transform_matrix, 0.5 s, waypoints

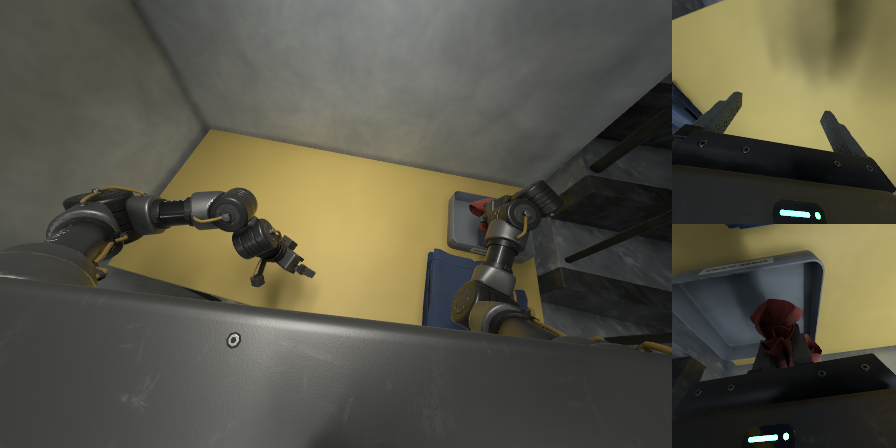R 563 -438 947, 30 -1 -95, 5 100 0, 19. L 353 150 944, 12 -29 -95, 54 82 -18, 110. Base. Camera 116 7 1622, 49 5 -87, 11 -99 0
right matrix: -0.953 0.053 0.299 0.563 0.051 0.999 -0.013 -0.438 -0.299 0.003 -0.954 0.947; gripper: 0.019
left matrix: -0.830 0.544 0.121 0.353 0.495 0.820 -0.286 0.150 -0.255 -0.178 -0.950 0.944; gripper: 0.110
base: 0.000 0.000 0.000

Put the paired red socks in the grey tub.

right matrix: -0.968 0.149 0.203 0.573 0.145 0.989 -0.034 -0.494 -0.206 -0.003 -0.979 0.897; gripper: 0.018
